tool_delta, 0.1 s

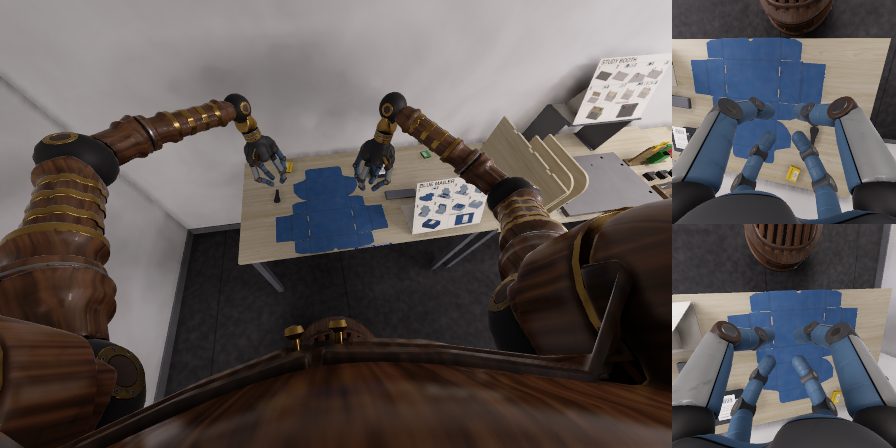R 124 686 570, -17 95 -25, -79 2 61, 42, tips 0 -30 179, 31 0 179, 0 31 179, -31 0 179. L -244 707 615, 24 95 -19, -57 -2 -82, 41, tips 0 30 178, 30 0 179, 0 -30 179, -30 0 179. Base. Camera 1048, 0 87 49, 100 0 0

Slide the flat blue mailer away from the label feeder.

R492500524500500500499t500500500i500500500m500500500r500500500 L492499524500500500501i500500501m500500501r500500501 B500500500
